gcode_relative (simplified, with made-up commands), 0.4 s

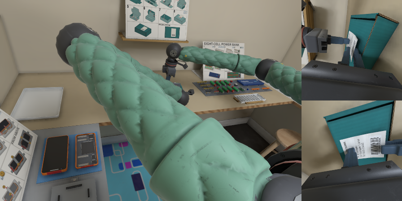R 853 -251 83, 0 0 -100, -88 47 0, 0. L 775 -210 91, 83 -44 -34, -30 17 -94, 12. Base. Camera 122 426 600, 66 -51 -56, -54 -83 13

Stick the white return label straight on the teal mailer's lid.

T1 G91 G1 X0.4 Y-0.1 Z-0.4
T2 G91 G1 X-35.4 Y19.8 Z35.5 A0.0 B0.0 C0.0 S40.0
